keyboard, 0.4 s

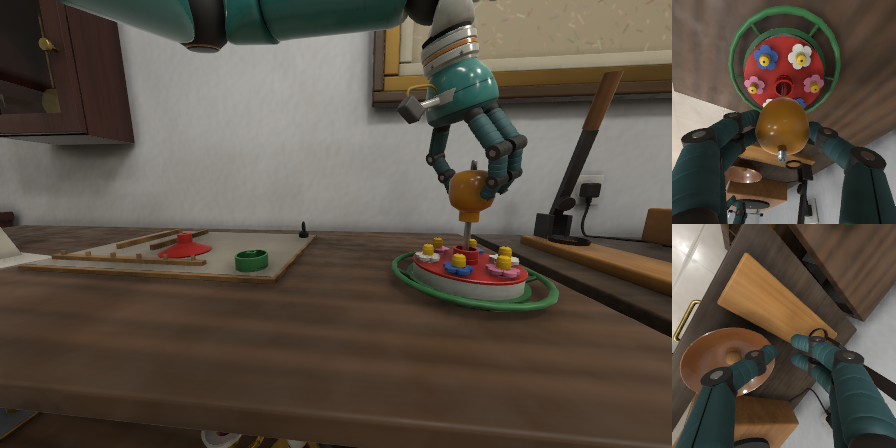R 520 -15 294, -13 92 38, -53 -39 75, 15, tips 0 -17 145, 12 16 147, -12 16 147. L 186 -1 314, 32 94 11, -30 0 95, 48, tips 0 33 145, 12 -33 146, -12 -32 146. Base. Head 31 10. Camera 144, 0 17 99, 100 0 0

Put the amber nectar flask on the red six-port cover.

R> x1 L> f37 s1 x15
